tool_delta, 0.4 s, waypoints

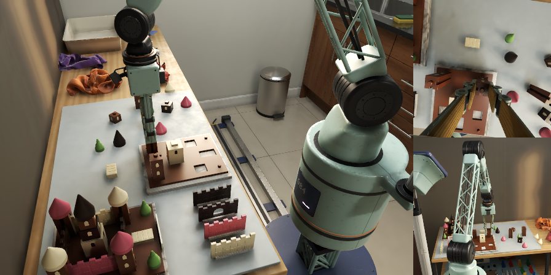R -178 572 798, 0 100 0, -27 0 96, 32. Base. Camera 1454, 0 60 80, 100 0 0

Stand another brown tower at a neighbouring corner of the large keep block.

R500500500500500500512
